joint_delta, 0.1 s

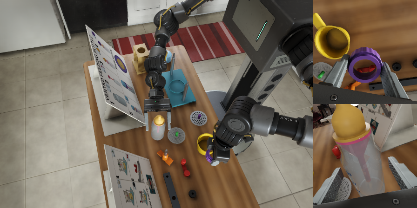R joints 60 1 -85 66 -13 3 -121, 597 217 66, 25 92 -31, 96 -27 0, 82. L joints 117 58 -123 114 -76 9 116, 452 419 137, 0 0 -100, 45 89 0, 55. Torso joints 705. Camera 791 629 983, -21 -49 -85, -94 33 4

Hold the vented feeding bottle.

R499490498486503503498500 L538427496473505558538490
